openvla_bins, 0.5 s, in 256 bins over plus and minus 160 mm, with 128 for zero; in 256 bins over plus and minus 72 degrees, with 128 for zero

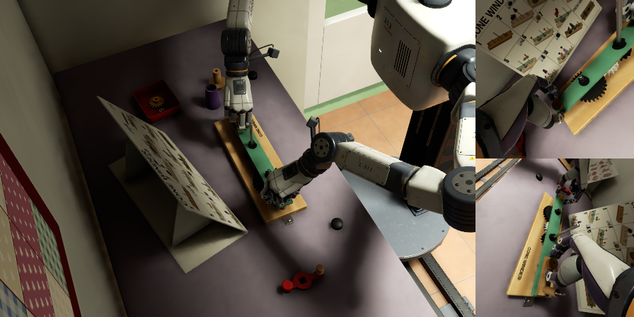R 10 -110 1556, -8 57 81, 15 82 -56, 35, tips 15 22 124, 23 71 125, 6 72 125, -10 41 66, -21 39 60. L 115 95 1405, 5 60 80, 99 -14 4, 35, tips 15 -22 124, 24 -72 125, 6 -72 125, -10 -40 66, -21 -39 59. Base. Camera 1252, -6 -60 -80

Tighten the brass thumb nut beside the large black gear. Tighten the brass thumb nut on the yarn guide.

127 127 129 123 74 57 92 128 128 128 128 128 128 128 128 128 128 128 128 128 128 128 128 128 129 124 84 69 93 128 128 128 128 128 128 128 128 128 128 128 128 128 128 128 128 128 128
